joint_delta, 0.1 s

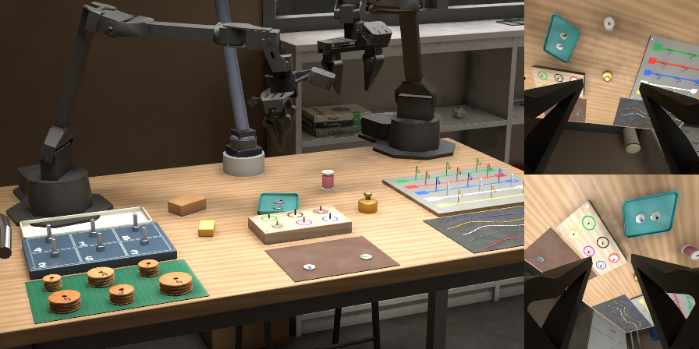R joints 51 18 76 0 79 0, 355 -101 167, 7 8 -99, -78 62 0, 45. L joints 57 21 56 -2 103 53, 316 93 249, 2 2 -100, 5 100 3, 66. Camera 1783 -941 611, -84 46 -29, 49 87 -1

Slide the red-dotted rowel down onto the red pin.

done
